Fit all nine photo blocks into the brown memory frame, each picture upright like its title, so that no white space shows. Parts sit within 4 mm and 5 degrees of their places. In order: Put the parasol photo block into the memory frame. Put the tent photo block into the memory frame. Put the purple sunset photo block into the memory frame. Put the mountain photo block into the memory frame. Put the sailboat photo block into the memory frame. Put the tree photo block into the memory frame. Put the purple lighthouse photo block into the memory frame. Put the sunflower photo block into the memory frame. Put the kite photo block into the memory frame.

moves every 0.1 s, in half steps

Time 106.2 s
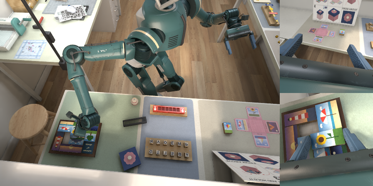C559 R405720324435576506511501599078e423639382 L632665408516534407403523491110e619695516

R500502500
hold
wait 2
R500502500500500500510
R500502500500500500508
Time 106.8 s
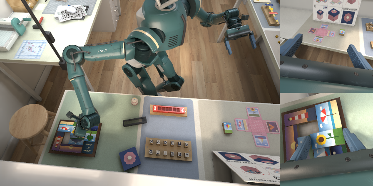C559 R405720324435576506511501599080e423639381 L632665408516534407403523491110e619695516

hold
hold
hold
hold
R504480499500498500500
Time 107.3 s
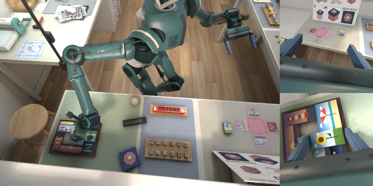C559 R405720324435576506510501599086e423639381 L632665408516534407403523492110e619695516

R515460495500494500500
R544450485500484500500e501482506
R573452475500474500484e503484497
R593466469500468500500e503488484
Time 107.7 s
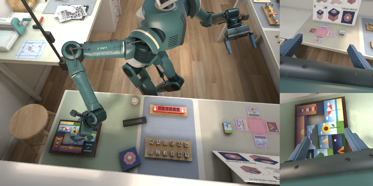C559 R419709319435576495493501600075e424634382 L632665408516534407403523491110e619695516

R603482469502464502500e507496469
R605492469500462502500
R607498470500462500500
R606500472500462500500
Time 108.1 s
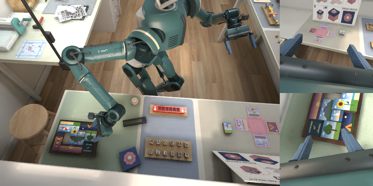C559 R439708313438575479468501595070e426634375 L632665408516534407403523491110e619695516

R605502476500460500500e520512447
R605502477500460502500e517514448
R605502479500462502500
R605502479500462500500
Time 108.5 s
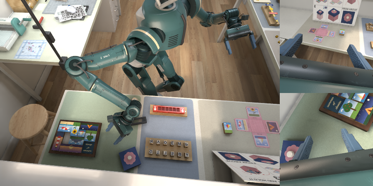C559 R461708308446574461442500582070e430637362 L632665408516534407403523491110e619695516

R602500481500462500500
R601500485500462500500
R603500487500462500500
R603500489500462500500
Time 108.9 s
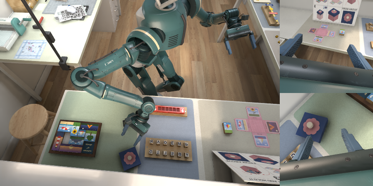C559 R484708305458574447421500562070e438639350 L632665408516534407403523491110e619695516

R600502491500462500500
R600500493500460500500
R599500495500460500500
R597500496498462500500
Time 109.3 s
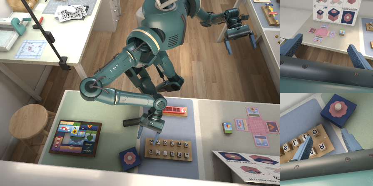C559 R505708303475574437407499536070e447642339 L632665408516534407403523491110e619695516

R597500496498462500500
R597500498500460500500
R596500502500462500500
R593500504500462500500
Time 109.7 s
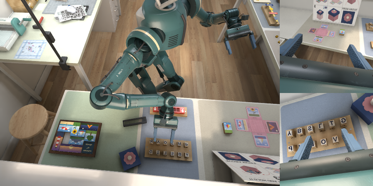C559 R526708303494573432400499509070e457646331 L632665408516534407403523491110e619695516

R593500506498462500500
R591500507498460498500
R590500509500460498500
R588500509500462500500e543504481
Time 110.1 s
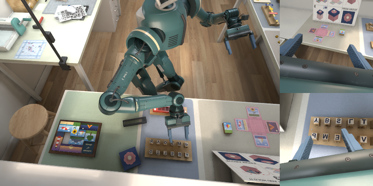C559 R545708304514573433402500479070e466649326 L632665408516534407403523491110e619695516

R588500511500462500500e543502483
R587500513498462500500e540504484
R585502516500460498500e539504488
R585500516500460498500e537502490
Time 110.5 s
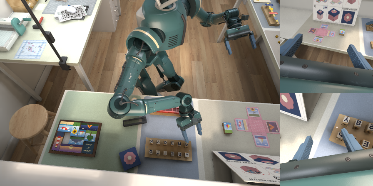C559 R564709306533573440412500452070e475649322 L632665408516534407403523491110e619695516

R583498516500462500500
R580500519500462500500
R577500521500460498500
R575500520498460498500
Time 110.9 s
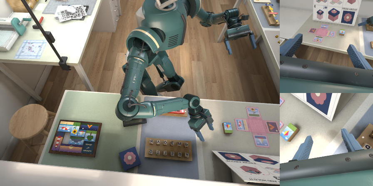C559 R582708310549572452430500429070e483650320 L632665408516534407403523491110e619695516

R575498522498462498500
R575500524500462500500
R572500526500462500500
R570500527500460498500
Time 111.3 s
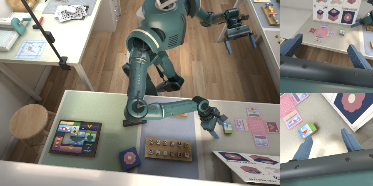C559 R598708315561572467453500412070e492651319 L632665408516534407403523491110e619695516

R568500527500460498500e544490497
R566504528500462498500
R562506528500462500500
R553518528500466500500
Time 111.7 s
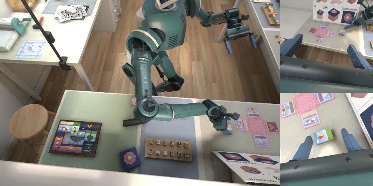C559 R612709321568571486480500402070e502650319 L632665408516534407403523491110e619695516

R546526524500472498500
R527532516500480500500
R513526507500490500500
R503516503
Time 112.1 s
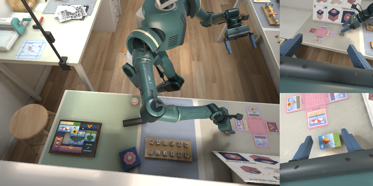C559 R617715323570571494492500400070e509651319 L632665408516534407403523491110e619695516

hold
hold
hold
R498508498
R497518495498500500500
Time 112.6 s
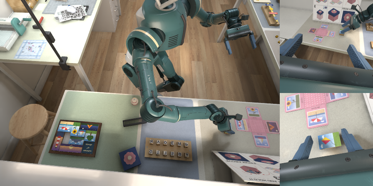C559 R617717323570571494491500400070e509652319 L632665408516534407403523491110e619695516

R497522495
R498520498
R500514500
R500508500
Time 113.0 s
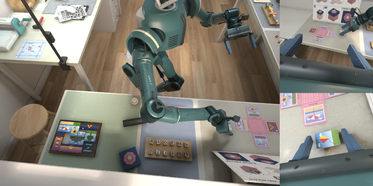C559 R617720323570571494491500400070e509654320 L632665408516534407403523492110e619695516

R500504500
hold
hold
R500498500500500500482
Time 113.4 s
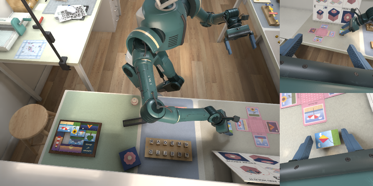C559 R617721323570571494491500400065e509654320 L632665408516534407403523492110e619695516

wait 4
R500500500500500500493
hold
hold
R498480500500502500500e498482498
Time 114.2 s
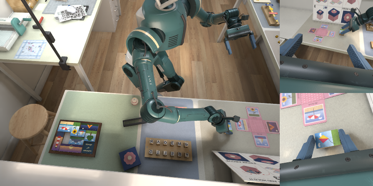C559 R617721323570571494491500400058e509654320 L632665408516534407403523492110e619695516

R493456496500506500500e489474496
R471438492500514500500
R446434484500524500500
R429450479500534500500
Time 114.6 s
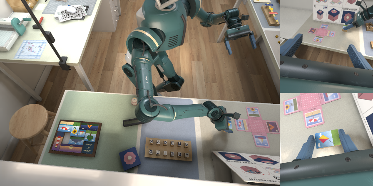C559 R610709321569571486481499402058e501649319 L632665408516534407403523492110e619695516

R423472477500538500500
R419490477500538498500
R418498474500538500500
R418502474500540500500
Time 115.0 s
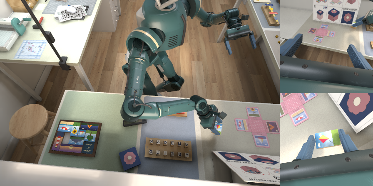C559 R593705316563571468455500411058e487650320 L632665408516534407403523492110e619695516

R415502476500540500500e451494510
R415500478500538500500
R415500478500538500500
R413502477500540500500
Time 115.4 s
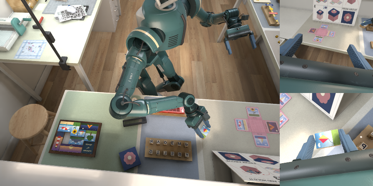C559 R575705312551571451431500428058e476649322 L632665408516534407403523492110e619695516

R413502477500540500500
R413500477500538500500
R413500477502538502500
R410500479502538502500
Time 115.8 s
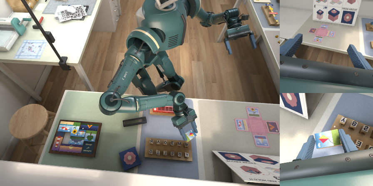C559 R555705307535571439413500451058e465648326 L632665408516534407403523492110e619695516

R410500481500540500500
R410500483500540500500
R410500481500538500500
R410500483500538500500
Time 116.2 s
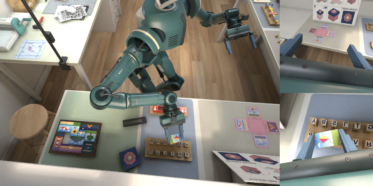C559 R536705304516571432402501478058e456646332 L632665408516534407403523492110e619695516

R407500484500538502500
R405500486500540502500
R405500486500540500500
R406500488500538500500e460496534
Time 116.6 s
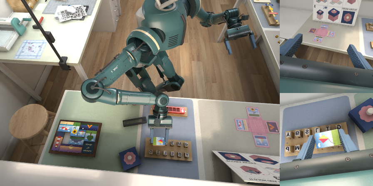C559 R516705301495571430400500507058e447643339 L632665408516534407403523492110e619695516

R404500488500538500500
R404500490500540500500
R404500492502540502500
R403500494502538502500
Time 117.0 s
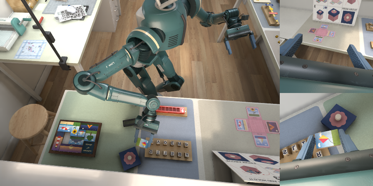C559 R495706299475572435406500535058e439641347 L632665408516534407403523492110e619695516

R401500495500538500500
R400500497500538500500
R400498499500538500500
R400498501500540502500e475496540
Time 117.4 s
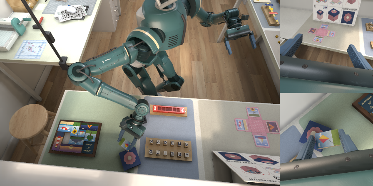C559 R473706298458572444420500560058e433638357 L632665408516534407403523492110e619695516

R399500503500540502500e478498538
R399500505500538500500e481498539
R398500509500538500500e484496537
R398498509500538500500e484498537
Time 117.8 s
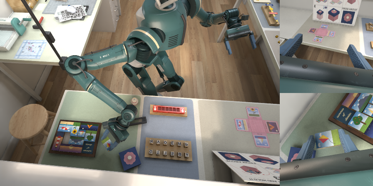C559 R451706300443572459441500581058e429638365 L632665408516534407403523492110e619695516

R397498511500538500500e487496534
R395500514500538500500e489498530
R394500516500538502500e490500527
R394498518500540502500e491502525
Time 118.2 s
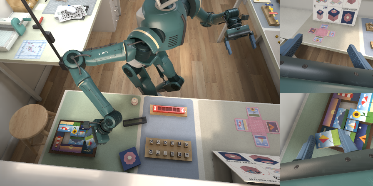C559 R429706303434572477467500594058e426637372 L632665408516534407403523492110e619695516

R395498523500540500500e494502519
R395502524500538500500e494504519
R395506524500536502500e495508513
R405512525500534502500
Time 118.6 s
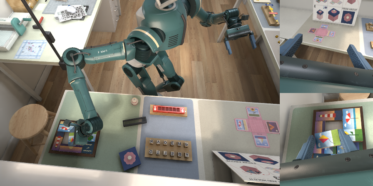C559 R403707309430571499498499600058e425639376 L632665408516534407403523492110e619694516

R422516522500528500500
R450520514500518500500
R474520509
R491512502500502502500
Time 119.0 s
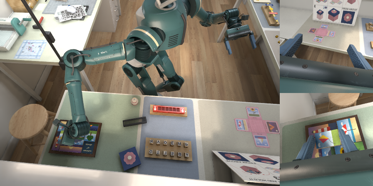C559 R394710312431572507510499600058e425640375 L632665408516534407403523492110e619694516

hold
hold
hold
R500502502500500498500
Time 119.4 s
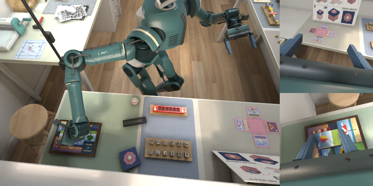C559 R394711312430571507510499599058e425640375 L632665408516534407403523492110e619694516

R499506506501502496500
R499510504
R500512502
R500514500
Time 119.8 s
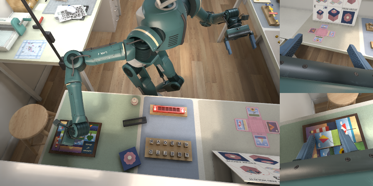C559 R393713313431572508511499599058e425641375 L632665408516534407403523492110e618694516

R500516500
R500524500
R500532500e501518494
R500526500
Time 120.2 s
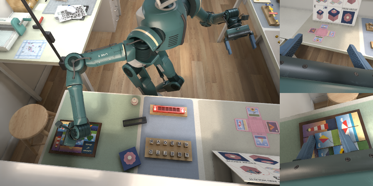C559 R393719313431572508511499599058e425643374 L632665408516534407403523492110e619695516

R500514500
R500506500
R500506500
hold
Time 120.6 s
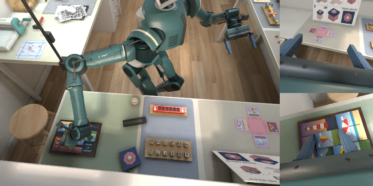C559 R393720313431572508511499599058e425644373 L632665408516534407403523492110e619695516

hold
R502500500500498500510
R502500500500498500508
hold
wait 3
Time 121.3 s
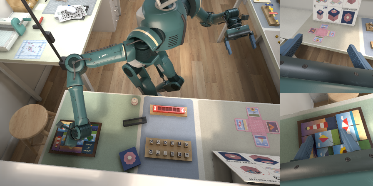C559 R394720313431572508510499599066e425644373 L632665408516534407403523492110e619695516

R498480500
R492456500
R480430500
R464414498500502500540e495472525
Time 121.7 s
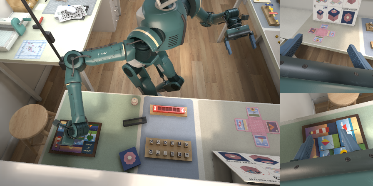C559 R391712313431572508510499599066e425640376 L632665408516534407403523491110e619695516

R441414500500502502540e495476522
R425424498500500502540e498476518
R419438497502500502534e501484504
R427454497502500502500
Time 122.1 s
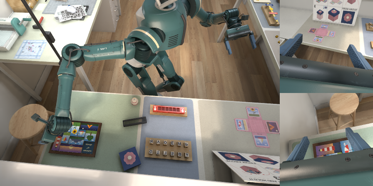C559 R377695313431572508511499599094e424636379 L632665408516534407403523491110e619695516

R447470497
R467482499
R486492499
R496496499500500502500
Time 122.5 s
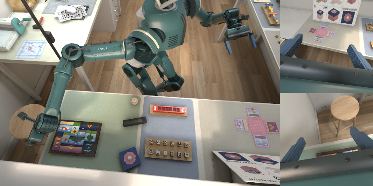C559 R369690312430571508511499599110e424635378 L632665408516534407403523491110e619695516

hold
hold
hold
hold
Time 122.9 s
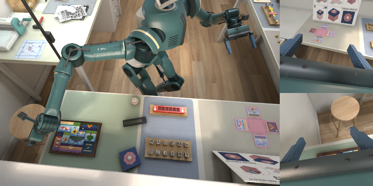C559 R369690312430571508511499599110e425635378 L632665408516534407403523492110e619695516

hold
hold
hold
hold
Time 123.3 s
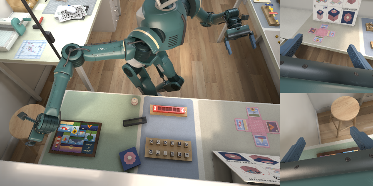C559 R369690312430571508511499599110e425635378 L632665408516534407403523492110e619695516

done
